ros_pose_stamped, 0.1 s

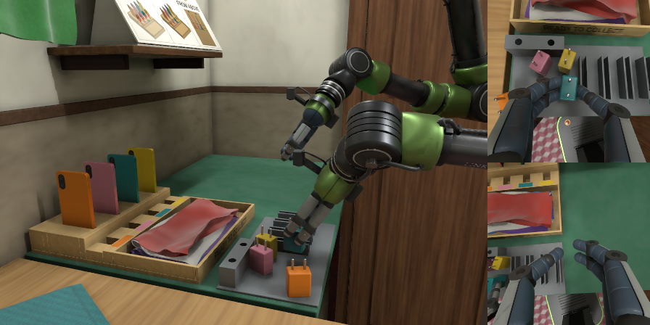R 415 -138 157, 53 -14 -84, -26 -97 0, 14, tips 0 -16 145, 12 15 146, -12 15 147. L 408 85 67, 50 -18 -85, -34 -94 0, 19, tips 0 18 145, 12 -18 147, -12 -18 147. Base. Camera 467 710 350, 6 -97 -25, -100 -6 -1
right_pose: {position: {x: 0.4152, y: -0.1381, z: 0.1570}, orientation: {x: 0.951, y: -0.124, z: 0.282, w: 0.036}}
right_gripper: {position: 0.0144}
right_thumb: {thumb_x: 0.0000, thumb_y: -0.0164, thumb_z: 0.1455}
right_index: {index_x: 0.0115, index_y: 0.0148, index_z: 0.1465}
right_middle: {middle_x: -0.0115, middle_y: 0.0153, middle_z: 0.1468}
left_pose: {position: {x: 0.4078, y: 0.0851, z: 0.0671}, orientation: {x: 0.948, y: -0.163, z: 0.270, w: 0.047}}
left_gripper: {position: 0.0185}
left_thumb: {thumb_x: 0.0000, thumb_y: 0.0176, thumb_z: 0.1448}
left_index: {index_x: 0.0115, index_y: -0.0179, index_z: 0.1468}
left_middle: {middle_x: -0.0115, middle_y: -0.0182, middle_z: 0.1467}
base: {forward: 0.0000, left: 0.0000, turn_left: 0.000}

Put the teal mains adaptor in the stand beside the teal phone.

right_gripper: {position: 0.0152}
right_thumb: {thumb_x: 0.0000, thumb_y: -0.0166, thumb_z: 0.1455}
right_index: {index_x: 0.0115, index_y: 0.0151, index_z: 0.1466}
right_middle: {middle_x: -0.0115, middle_y: 0.0154, middle_z: 0.1464}
left_pose: {position: {x: 0.4160, y: 0.0814, z: 0.1037}, orientation: {x: 0.948, y: -0.164, z: 0.270, w: 0.047}}
left_gripper: {position: 0.0041}
left_thumb: {thumb_x: 0.0000, thumb_y: 0.0034, thumb_z: 0.1391}
left_index: {index_x: 0.0115, index_y: -0.0055, index_z: 0.1421}
left_middle: {middle_x: -0.0115, middle_y: -0.0060, middle_z: 0.1426}
base: {forward: -0.0001, left: 0.0001, turn_left: 0.000}
